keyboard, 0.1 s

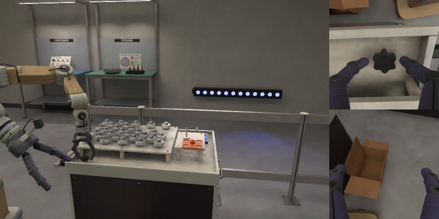R -301 351 609, 71 71 2, 2 0 -100, 126, tips 0 -75 146, 0 74 147. L -420 591 1160, 0 100 0, -99 0 14, 53, tips 0 35 146, 0 -35 147. Base. Camera 623, 0 27 96, 100 0 0

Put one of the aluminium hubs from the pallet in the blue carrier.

L> x6 thumb 0 -5 0 index 0 5 1
